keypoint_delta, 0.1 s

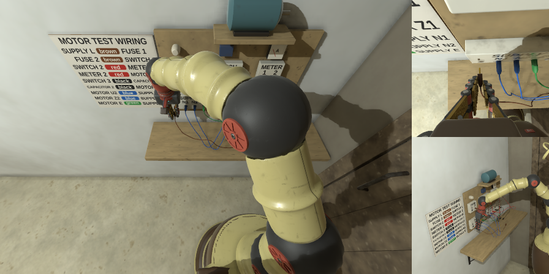R -147 564 546, 0 96 26, 100 0 0, 12. Base. Camera 742, 0 81 59, 100 0 0

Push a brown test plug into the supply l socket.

R500500500511501501487501501 B500500500
